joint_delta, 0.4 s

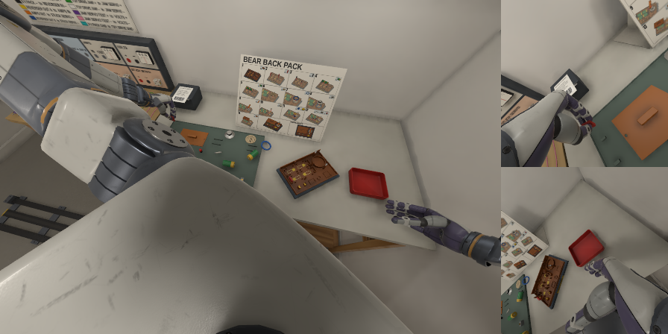R joints 49 60 -66 104 -78 47 -119, 488 -142 145, -35 84 -41, 79 4 -61, 96, tips 15 -12 123, 21 106 124, 4 106 125, -13 107 122, -28 104 102. L joints 35 113 -99 89 -138 -12 -112, 222 724 78, 0 0 -100, -90 -43 0, 1, tips 15 -39 124, 23 -54 126, 6 -56 125, -10 -42 56, -22 -42 51. Torso joints 758. Base. Head 47 60. Camera 95 47 632, 33 36 -87, 74 -68 0

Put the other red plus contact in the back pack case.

R500499500498501501498500t500500500i500500500r500500500l500500500 L805539398699429867597499t502485495i498508497m500506497r500500500l501500500 B500500500
